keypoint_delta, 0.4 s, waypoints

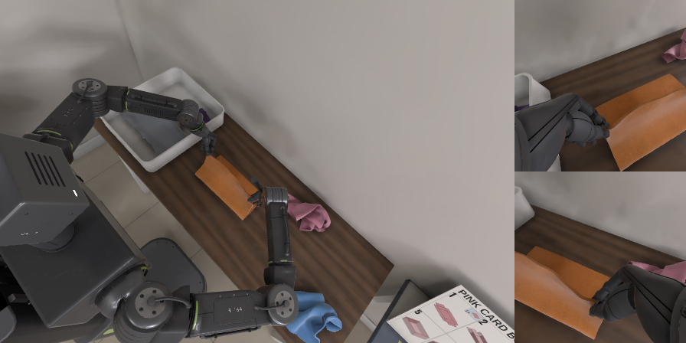R 98 927 360, -60 80 -1, 62 48 62, 1, tips 11 28 106, 17 42 105, 3 41 105, -10 39 103, -23 39 92. L -79 926 543, -1 81 -59, -61 -47 -64, 0, tips 13 -37 105, 19 -45 106, 3 -41 105, -11 -38 102, -23 -40 92. Base. Camera 1828, 11 89 45, 99 -13 0

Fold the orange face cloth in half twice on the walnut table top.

R528539516489489517485487509t504521492i499491496m500496497r500500499l500501500 L517539530513487486510490486t501483493i498512495m501504498r500499501l500500500 B500500500
